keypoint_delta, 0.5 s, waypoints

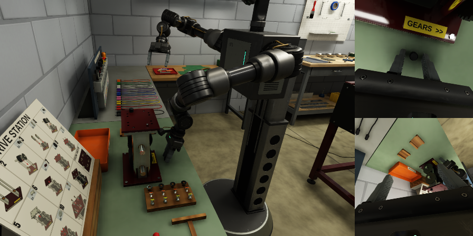R -108 271 1297, -15 88 -45, 95 0 -31, 100. L -26 617 852, -34 94 -8, -24 0 97, 36. Camera 1394, 2 43 90, 100 -4 0

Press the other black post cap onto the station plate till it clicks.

R500500500 L501488499507500472492500529
